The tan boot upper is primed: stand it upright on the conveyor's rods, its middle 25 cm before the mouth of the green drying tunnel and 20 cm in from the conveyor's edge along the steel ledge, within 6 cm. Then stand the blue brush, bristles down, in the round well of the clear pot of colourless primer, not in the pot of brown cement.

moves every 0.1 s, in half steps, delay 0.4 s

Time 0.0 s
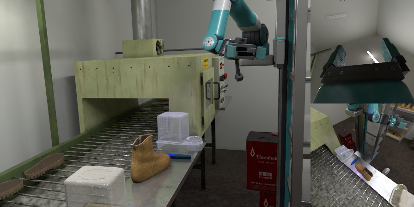C509 R578501506511507401599511511094e577438588

hold
R500502500
R500510500e500510500
R500522500e500522500
R500532500e501532502
R500540500e500540500
R500548500e498548497
R500548500e495548496
R500542500e499542498
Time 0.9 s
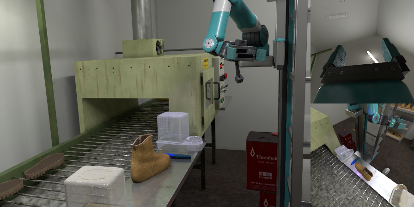C509 R578504506511507401599511511094e577441588

R500540500e500540500
R500540500e501540502
R500544500e500544500
R500542500e500542500
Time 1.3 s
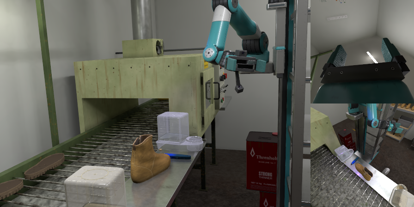C509 R578514506511507401599511511094e577450587

R500540500e500540500
R501540502e500540500
R500542500e500542500
R500542500e500542500
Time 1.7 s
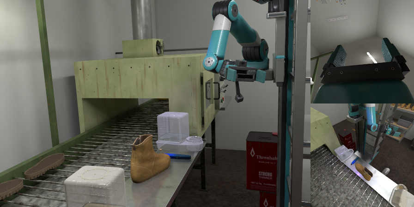C509 R578523506511507401599511511094e577460587

R500544500e500544500
R500542500e500542500
R500538500e500538500
R500538500e500538500
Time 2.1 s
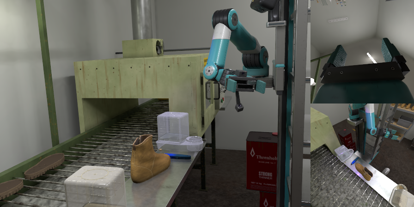C509 R578532506511507401599511511094e577468587

R500536500e501536502
R500540500e501540502
R500544500e500544500
R500540500e500540500
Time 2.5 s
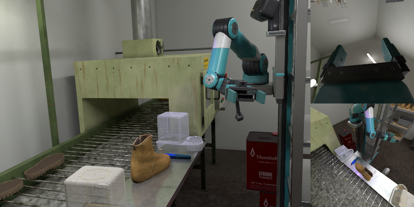C509 R578541506511507401599511511094e577478587

R500534500e502534503
R500524500e505524506
R500512500
hold
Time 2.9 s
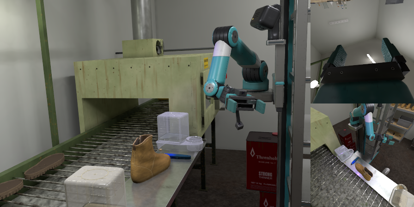C509 R578550506511507401599511511094e577486587

hold
hold
R500502500
hold
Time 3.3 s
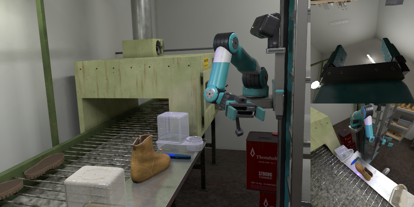C509 R578555506511507401599511511094e577492588

R497500502501498504500
R489498508502496509500
R479498516504492515500
R470498520507486522500
R465500524509484528500
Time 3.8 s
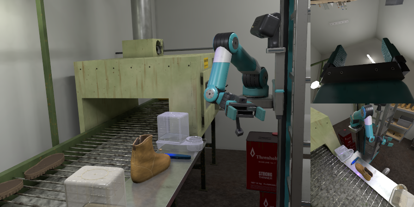C509 R578555506511507401599511511094e577492588

R462500526509482531500
R463502528509482531500
R461502527510482530500
R462504526510482530500
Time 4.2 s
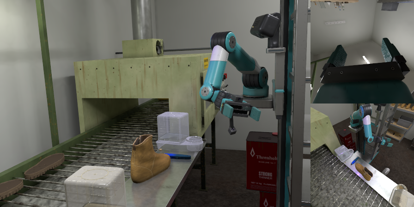C509 R574555509516511402596521518094e575490592

R461504527509482531500
R462504529509482531500
R460506530509484531500
R461506527509484531500
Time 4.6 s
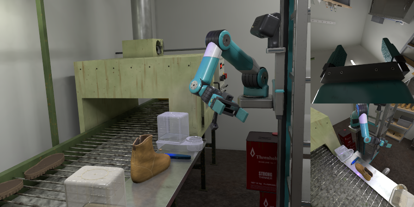C509 R566555515525522406586541532094e571488598

R461508527510482533500
R461508527509482531500
R462508529510482530500
R460508530510482530500
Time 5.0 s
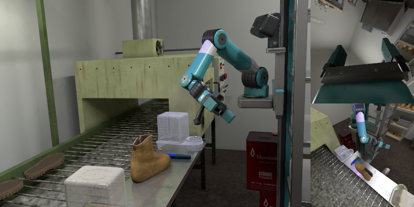C509 R557556521530534411569556545094e568487604

R461508527509482531500
R459510529509484531500
R461510527509484531500
R459510529509482531500
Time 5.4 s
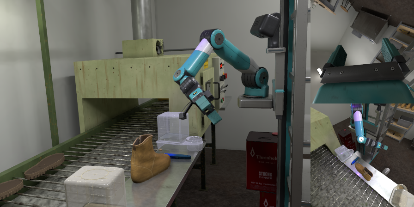C509 R549558527532548418547567557094e566486607

R459510529510482530500
R459510529510484530500
R459510529509484531500
R459512529509482531500
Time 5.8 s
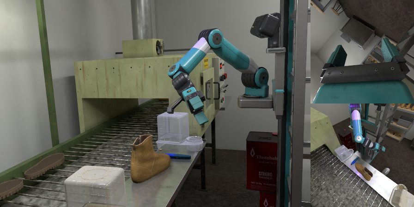C509 R540560533530560426522571566094e565486610

R459512529509482531500
R459512529509482531500
R461512527509484531500
R458512527510484533500
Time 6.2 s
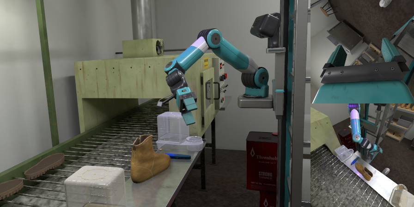C509 R531562540524571433497569572094e564485612

R458512527510484530500
R458512527510482530500
R458514527509482531500
R458514527509482531500
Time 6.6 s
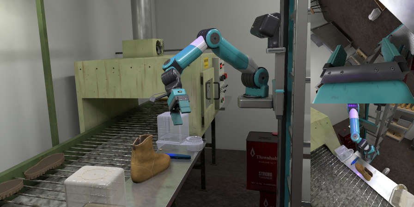C509 R522565546515579441472561574094e564485614

R458516527509484531500
R457516525510484533500
R457516525510482533500
R457516523509482531500
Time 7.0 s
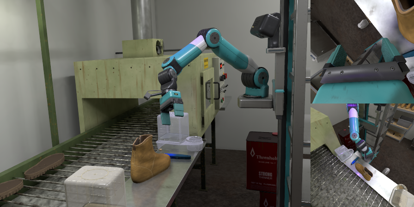C509 R512567552503585447449547572094e564485614

R457518523509484531500
R458518521509484531500
R462520519509484528500
R465522514507488522500
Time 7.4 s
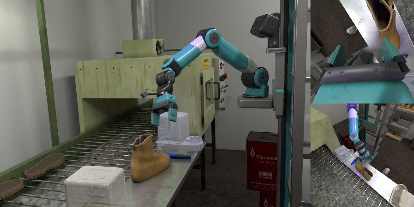C509 R503571557489587452431528567094e563485615

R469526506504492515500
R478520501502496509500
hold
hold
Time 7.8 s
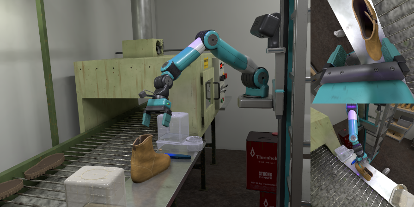C509 R494575562476586455419507558094e561487615

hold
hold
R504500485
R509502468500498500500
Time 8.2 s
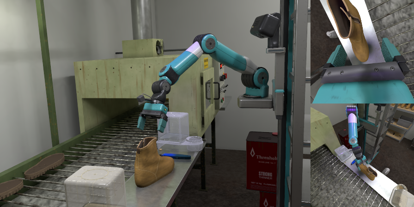C509 R489579562471585456416500555094e559491614

R517504452500496500500
R519504448500496500500
R518502451
R510502467500498500500
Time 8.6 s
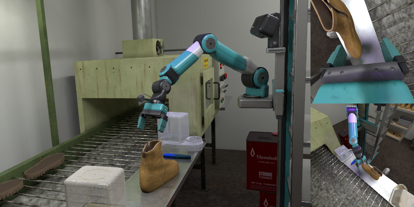C509 R490579561471585456417500555094e559491614

R505502484
R501500494
hold
hold
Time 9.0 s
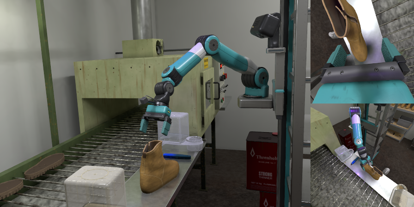C509 R493579551472585455415500553094e561493608

R508494487
R511494469500498500500
R511516449
R505544441500498500500
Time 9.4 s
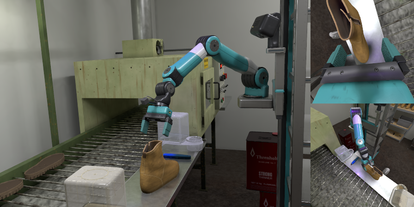C509 R494579549472585455415500552094e561493607

R501556444500496500500
R493554458
R488544471
R490534480
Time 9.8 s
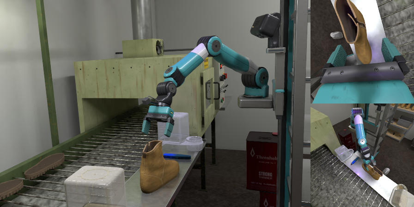C509 R496580543473585455414500552094e562495603

R494518489
hold
hold
R500500500500500500460
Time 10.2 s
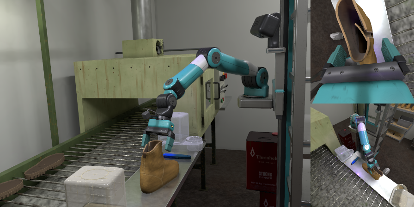C509 R495591533473585454413500550094e560508597

R500500500500500500460
R500500500500500500460
R500500500500500500460
R500496503500500500490
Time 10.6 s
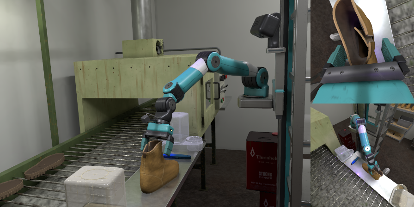C509 R494594531473585454413500550094e559511596

R498480504500500500490
R496460505500500500490
R498454504
R499458506
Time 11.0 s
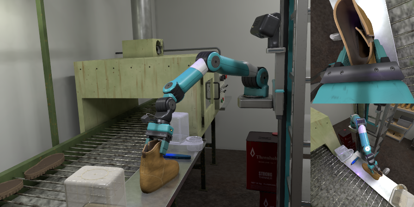C509 R494594531473585454413500550056e559511596

R498474504
R500490503
hold
R500498500
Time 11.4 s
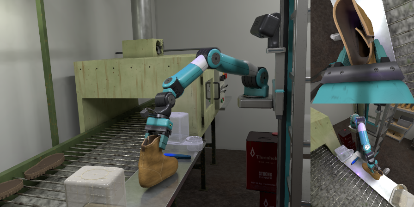C509 R494587532473585454413500550056e560507597

R497498502
R485496514500504500500
R467492530500508500500
R447490553500514500500
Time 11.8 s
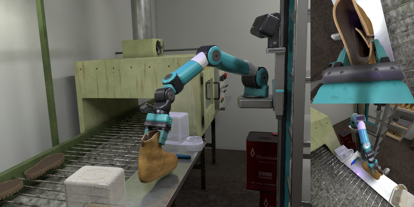C509 R493584533473585454413500550056e560504598

R434492568500518500500
R426494581502520499500
R428496587502520499500
R432496592500522500500
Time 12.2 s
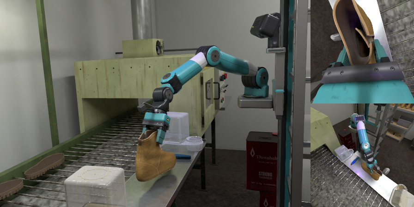C509 R490583536472585455415500553056e559505600

R436496591500522500500
R440498593502520499500
R441498597502520499500
R446500598500520500500
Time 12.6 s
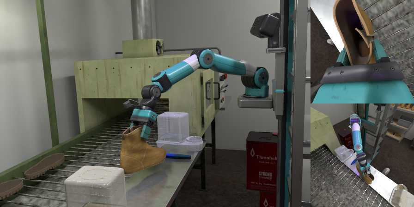C509 R475582552467585460423500564056e553508608

R449500599500520500500
R453500603502520499500
R457504603502520499500
R461506605501522502500
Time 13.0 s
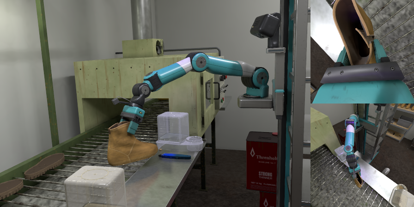C509 R461582573462586466434500575056e548512617

R464506605501522502500
R469508609502520499500
R474512608502520499500
R476516611502522499500
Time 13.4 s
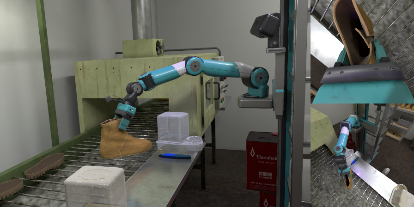C509 R451582595457586473446500584056e544517627

R482520609500520500500
R488524597500516500500
R494528585500512500500
R499530561502506499500
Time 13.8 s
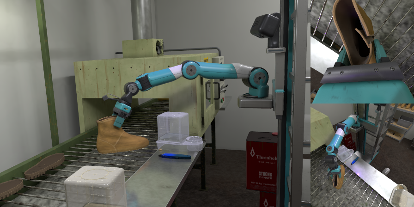C509 R444584618454586480460499592056e542522637

R501530547
R500528530
R500522517
R502520509
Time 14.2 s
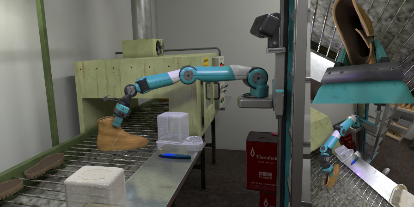C509 R440590639452587486471500596056e540529647

R501516504500502500532
R500510503
hold
hold
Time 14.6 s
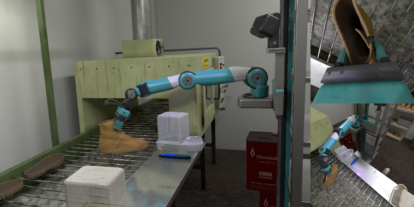C509 R440596646452587487472499596056e540536651

hold
hold
hold
hold
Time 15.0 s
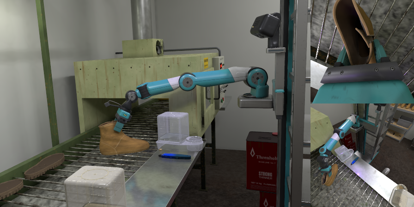C509 R441598647452587487473499596056e540538651

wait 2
R508482501
R521462504
R535436506
R550430503
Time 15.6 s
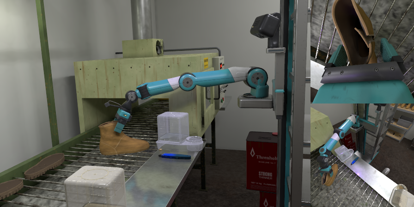C509 R441598647452587487473499596088e540538651

R564438479495508496500
R579456455493518490500
R586474438490522487500
R586486435492524486497
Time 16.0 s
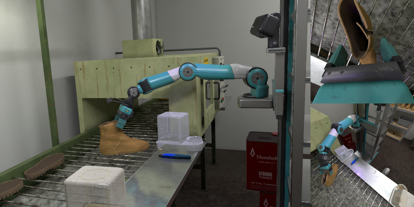C509 R445591648452587487473499596088e542521652

R585498436495524486500
R585504436496522488497
R588508434497522490500
R586512438498522491496
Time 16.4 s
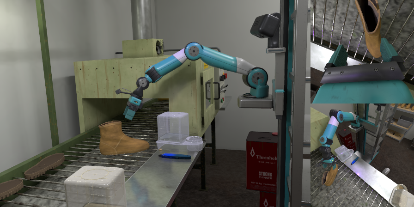C509 R460580640454588488483505598088e550496647

R585516440501520492500
R584520442502520493496
R585524443504518495500
R587528446505518496497
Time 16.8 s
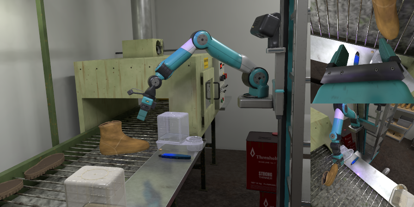C509 R479580626460591493501509600082e558484637

R587532449506516498500
R585538453504514499496
R584544459506512501500
R582552463507512502497
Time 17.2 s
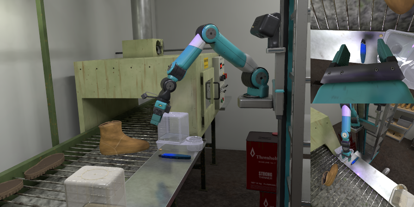C509 R497585614464593500516507598074e565478626

R571560471506510505500
R558562481506508505500
R536554491
R513542498
